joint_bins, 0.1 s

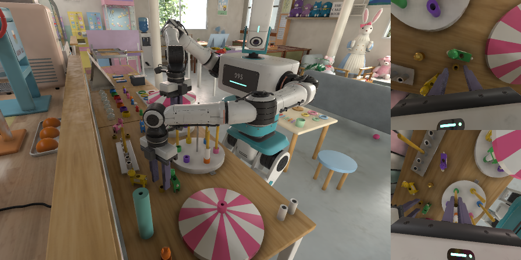R joints 128 16 -117 94 -54 76 -39, 436 -51 180, 0 0 -100, -97 -23 0, 11. L joints 91 10 -98 51 -84 85 -127, 600 101 44, 0 0 -100, -23 97 0, 47. Torso joints 298. Base. Camera 826 596 549, -53 -70 -48, -81 59 2

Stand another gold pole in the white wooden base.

127 128 128 129 127 127 129 0 128 128 128 129 128 128 128 94 128 128 128 128
